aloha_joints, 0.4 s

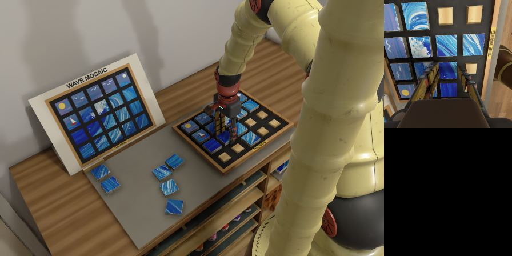R joints 2 32 36 82 0 29 69, 620 -23 51, 1 0 -100, -95 -32 -1, 53. Torso joints 263. Base. Camera -160 341 940, 68 -20 -70, -33 -94 -5
[0.041, 0.552, 0.633, 1.438, 0.001, 0.503, 1.200, 0.40, 0.263, 0.000, 0.000, 0.000]

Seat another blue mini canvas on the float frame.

[0.027, 0.497, 0.619, 1.470, 0.003, 0.547, 1.168, 0.44, 0.263, 0.000, 0.000, 0.000]
